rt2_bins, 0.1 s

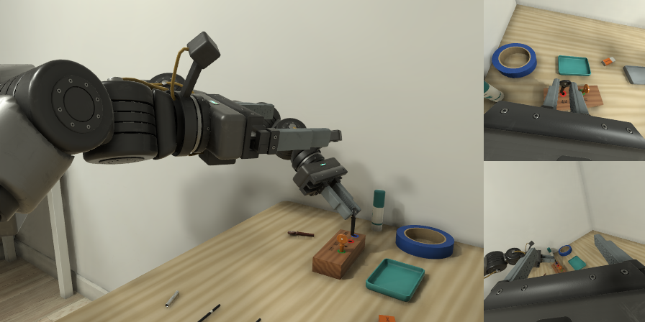R 507 -404 312, 98 19 -7, 18 -98 -13, 110. L 737 -202 92, 33 -74 -59, -91 -40 0, 20. Camera 302 -857 392, 29 92 -25, 95 -30 0

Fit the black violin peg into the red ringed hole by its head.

0 128 128 128 128 128 128 0 128 128 128 128 128 128 230
